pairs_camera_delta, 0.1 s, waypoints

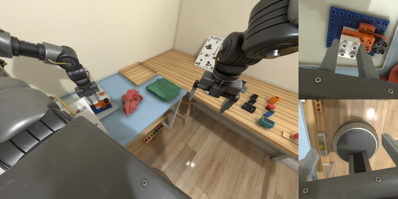R 228 15 401, 0 67 74, 84 40 -36, 110. L -360 4 652, 0 67 74, 83 -42 37, 30. Base. Camera 571, 0 -67 -74

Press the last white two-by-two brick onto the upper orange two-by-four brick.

R: position x=+0 y=+0 z=+0 | L: position x=+1 y=+6 z=+8 rotation rx=-0.4 ry=+0.1 rz=+0.5 grip=-30 | base forward=+0 left=+0 turn_left=+0.0
